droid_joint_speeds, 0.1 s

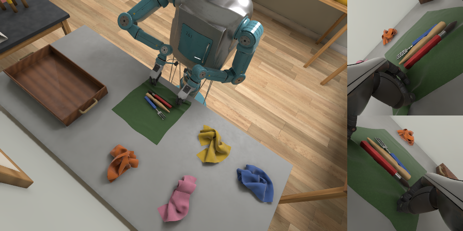R joints 56 36 -101 129 3 -91 99, 344 -102 816, 4 1 -100, 100 1 4, 0, tips 15 41 126, 22 51 126, 4 50 126. L joints -5 11 -35 128 -20 -81 35, 348 105 815, 3 0 -100, -100 0 -3, 14, tips 15 -30 124, 21 -67 126, 4 -51 126. Torso joints 326. Base. Camera 949 357 1792, -44 -20 -87, -60 79 12

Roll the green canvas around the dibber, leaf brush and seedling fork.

[0.00, 0.00, 0.00, 0.01, 0.00, -0.01, 0.00, 1.00, 0.014, 0.108, -0.047, -0.013, -0.072, -0.032, 0.004, -0.040, -0.028, 0.00, 0.00, 0.00, 0.00, 0.00, 0.00, 0.00, 0.88, 0.006, -0.074, -0.018, -0.002, 0.037, -0.012, 0.000, 0.001, -0.010, 0.000, 0.000, 0.000, 0.00]
